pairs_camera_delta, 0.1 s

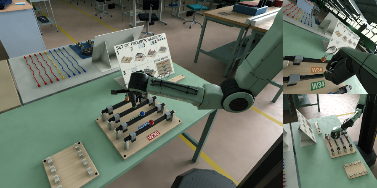R -39 38 881, -3 72 70, -4 -70 71, 10, tips 17 40 149, 28 69 150, 5 69 150, -16 63 145. Base. Camera 709, 2 -77 -63

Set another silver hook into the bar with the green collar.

position x=+0 y=-3 z=-3 grip=+2 thumb thumb_x=+0 thumb_y=-2 thumb_z=+0 index index_x=+0 index_y=+2 index_z=+0 middle middle_x=+0 middle_y=+3 middle_z=+0 ring ring_x=+0 ring_y=+4 ring_z=+0 | base forward=+0 left=+0 turn_left=+0.0
